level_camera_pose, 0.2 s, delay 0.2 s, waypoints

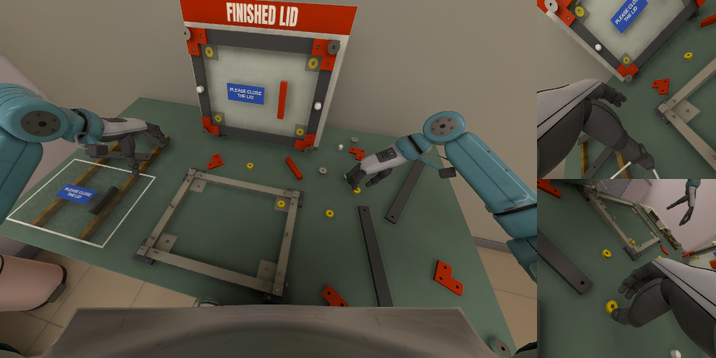R 285 457 301, 0 100 0, -100 0 -2, 28, tips 15 25 125, 24 68 126, 6 68 125. L -319 360 331, 0 100 0, -30 0 -95, 96, tips 15 12 123, 21 -106 124, 4 -106 125. Base. Head 0 55. Camera 501, 0 82 57, 100 0 0
R571614325500600500400500498028t500500500i500500500m500500500 L420590333500600500470500405096t500500500i500500500m500500500 B500500500 E500500

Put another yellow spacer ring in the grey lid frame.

R571617325500600500400500498029t500499500i500501500 L420590333500600500470500404096 E501500
